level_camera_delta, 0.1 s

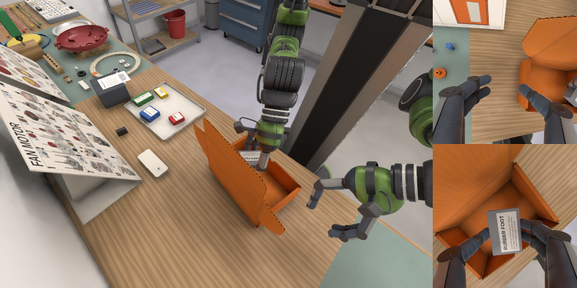R 105 476 303, -18 98 0, -2 -1 100, 44, tips 0 -30 145, 12 31 147, -12 31 146. L 234 435 131, -41 90 -16, -60 -13 79, 46, tips 0 32 145, 12 -31 147, -12 -32 147. Base. Camera 1391, 1 80 59, 100 -1 0

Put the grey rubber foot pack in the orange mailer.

R526540451499498499485t500515496i500487497m500488497 L500500500500500500501t500501500i500500500m500500500 B500500500
